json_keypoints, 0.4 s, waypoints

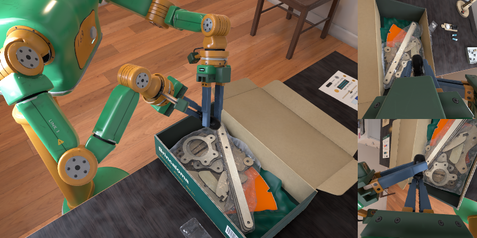R 411 -53 172, 57 36 -74, -47 -60 -65, 6. L 449 -79 174, 7 -59 -80, -67 -62 40, 29. Camera 435 -583 757, -9 65 -76, 99 14 1
{"right": {"points": [342.9, -95.6, 261.3, 417.0, -45.1, 180.5, 404.8, -60.7, 163.7]}, "left": {"points": [440.4, -8.5, 270.2, 432.3, -94.8, 183.6, 465.7, -64.0, 163.9]}}

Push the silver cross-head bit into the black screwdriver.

{"right": {"points": [335.8, -97.4, 267.3, 413.4, -42.2, 191.4, 394.1, -66.9, 164.9]}, "left": {"points": [440.8, -8.6, 270.1, 442.7, -85.9, 177.8, 456.4, -73.2, 169.7]}}
